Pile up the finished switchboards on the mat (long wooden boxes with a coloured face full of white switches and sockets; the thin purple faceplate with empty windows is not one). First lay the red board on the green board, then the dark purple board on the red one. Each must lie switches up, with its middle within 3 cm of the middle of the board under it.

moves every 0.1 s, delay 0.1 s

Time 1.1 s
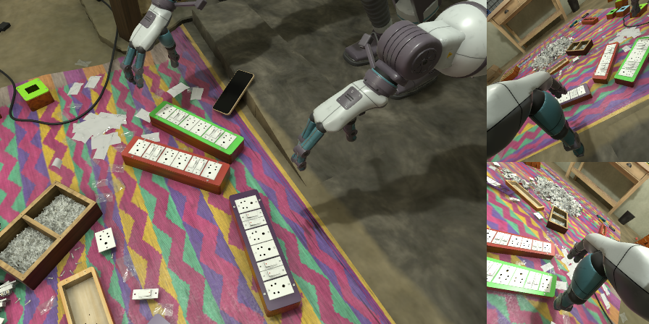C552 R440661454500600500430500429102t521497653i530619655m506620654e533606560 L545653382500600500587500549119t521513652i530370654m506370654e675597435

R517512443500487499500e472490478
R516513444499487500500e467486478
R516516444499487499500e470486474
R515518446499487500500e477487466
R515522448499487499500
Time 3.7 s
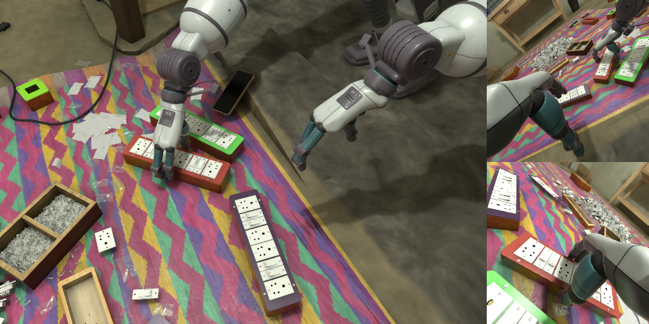C552 R454697407500600500465500406078t522510653i530608655m506609655e515592517 L545653382500600500587500549119t521513652i530370654m506370654e675597435

Rt502535495i500475497m500485498
Rt502534494m500488498
Rt502536493i499475496m500487497
Rm500487498
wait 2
R500498500t503534494i500477497
R500491500t503532495i500478497m501489498
R500480499t502531495i500479497
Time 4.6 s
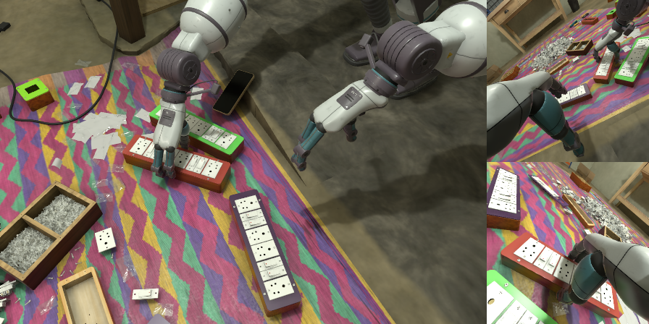C552 R454697408500600500465500406070t521513653i529603655m506604654e515592518 L545653382500600500587500549119t521513652i530370654m506370654e675597435

R499464500t502529496i500480498
R501453502500498500500t502528496m500490498
R502456509500491500500i500481498
R505466513500484499500
R505481517500480499500
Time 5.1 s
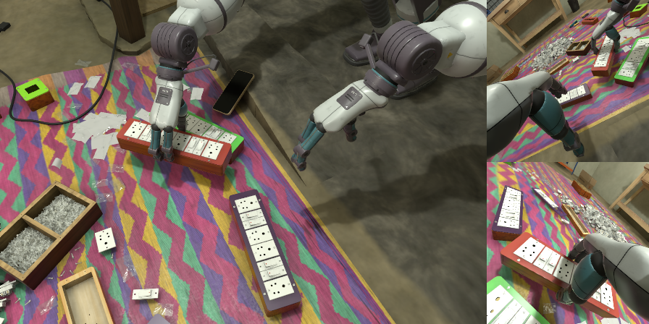C552 R455679410499600500472500404070t522513653i530603655m506604654e514595528 L545653382500600500587500549119t521513652i530370654m506370654e675597435

R506488516500479499500t501529496
R505493517500479499500
R505496517500479499500
R505498517500478499500t502530495i499480497
R506499517500478499500
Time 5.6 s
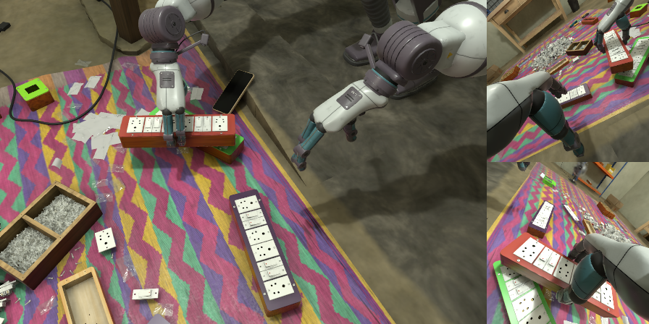C552 R458675418499600500508500400070t522513653i530603655m506604654e506592538 L545653382500600500587500549119t521513652i530370654m506370654e675597435

R506498516500479499500t502531495i499479497m500489498
R506499517500479499500e487492503
R505499518500479499500e487492502
R505500518500479499500e489492500
R506499517500479499500i500480498e491493497
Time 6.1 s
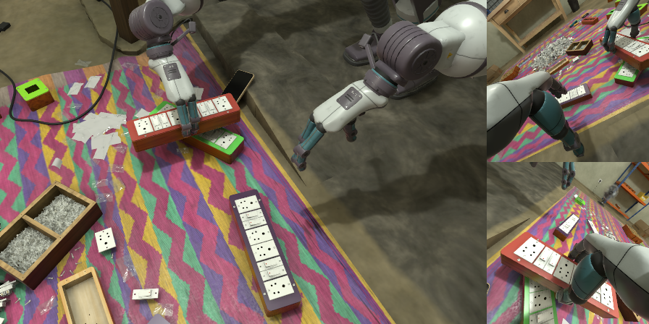C552 R461675427500600500544500410070t522513653i529603654m506603654e500588540 L545653382500600500587500549119t521513652i530370654m506370654e675597435

R506500517500479499500e491493496
R505500517500479500500e491493496
R505501517500479500500e491493495
R505502516501480500500
R505504515501482499500
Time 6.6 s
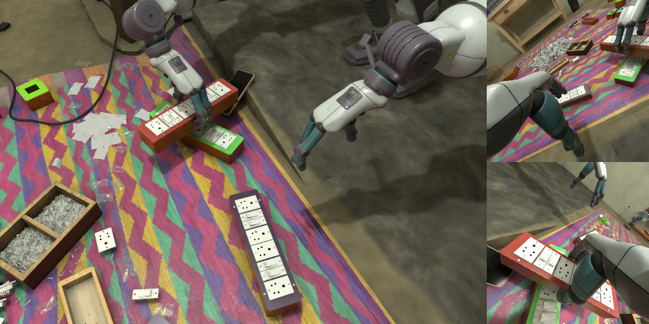C552 R464676435500600499573500432070t522513653i530603655m506604654e496585539 L545653382500600500587500549119t521513652i530370654m506370654e675597435

R503503510500485499500
R501503506500490500500
R501502502500495500500
hold
hold
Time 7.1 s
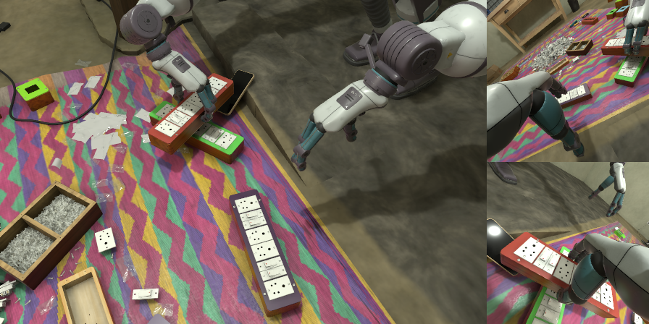C552 R465678439500600500585500447070t522513653i530603655m506604654e495583536 L545653382500600500587500549119t521513652i530370654m506370654e675597435

hold
hold
R499505498
R498512497501499500500
R499515497
R499513499500499501500
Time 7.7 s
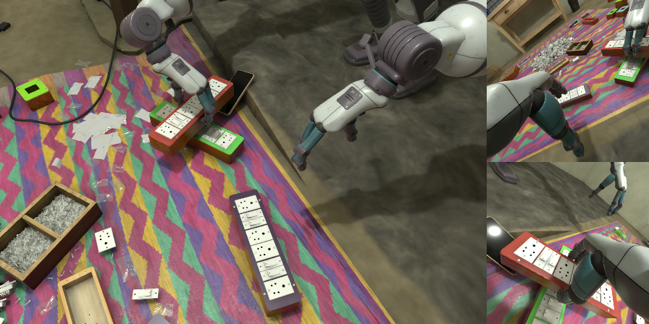C552 R465680439500600500585500448070t522513653i530603655m506604654e495583533 L545653382500600500587500549119t521513652i530370654m506370654e675597435

R499509500
R499506500
R499503500 L500500500
Rt501531496
R500500500
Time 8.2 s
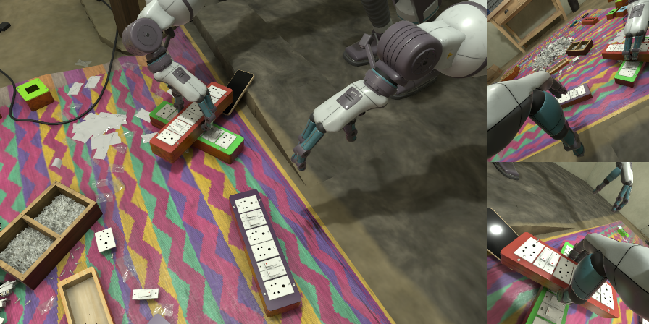C552 R464685438500600500586500448070t522513653i530603655m506604654e496583529 L545653382500600500587500549119t521513652i530370654m506370654e675597435

hold
hold
Rt500516499i500490500m500495500 L495503495500501500500t500497501i500503501m500503500
Rt501500500i500499500m500499500 L489506489t500494501i500507501m500507500
Rt500499500i500501500m500501500 L480511480500503500500t500491501i500509501m500510500
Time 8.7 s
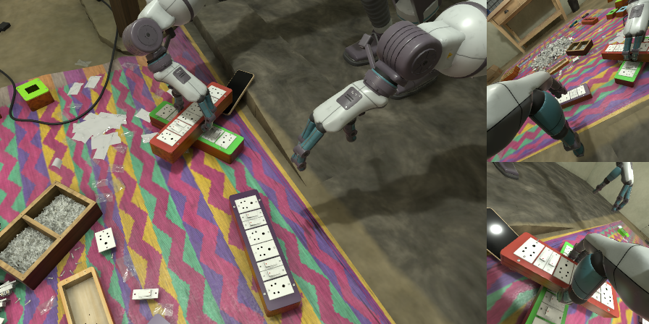C552 R464685438499600500586501448071t521513653i530603655m506604655e496583529 L545653381500600500588500548119t521513652i530371654m506371654e674597435

L474514473500504500500t500496500i500504500m500505500
R500500500t500501500i500501500m500501500 L469517467500504500500t500498500m500501500
R500498500t500499500i500501500m500501500 L466519465500504500500t500492501i500504500m500503500
R500491500t500496500i500505500m500505500 L465521464500505500500t500498500i500501500m500502500
R500481500t500491500i500508500m500508500 L465522464500505501500t500496500i500501500
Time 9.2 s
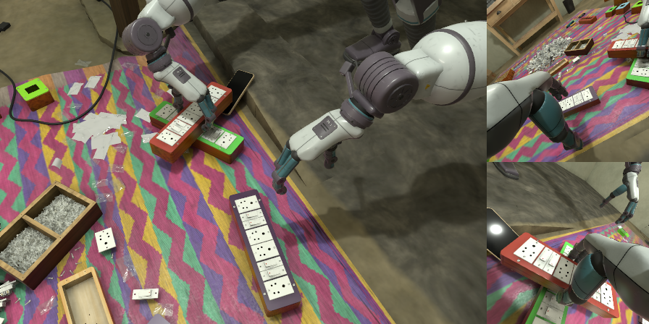C552 R464685438499600500586501448075t522510653i530606655m506606655e496583530 L532661368500600500590499543103t522503653i530380655m506379654e661599421

R500466500t500490500i500510500m500510500 L466524465500505501500t500502500
R500455503t500491500i500510500m500510500e488495528 L468526466500505501500
R498452515t500494500i500506500 L472528470499505501500
R496456530i500502500m500502500 L477529476499504501500
R495467545 L484526485499503500500
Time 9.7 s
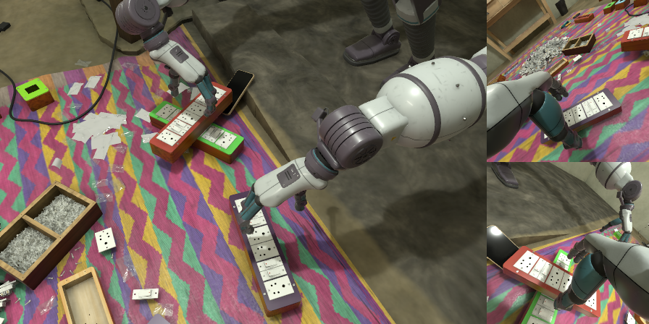C552 R464668440498600500586501448102t521497653i530619655m506619655e492582542 L515673350500600500594499534101t522503654i530381655m506381654e641597405

R494477553 L492520492500502500500
R494485558 L498512498
R493486559
R493487559e500488552
R492487559
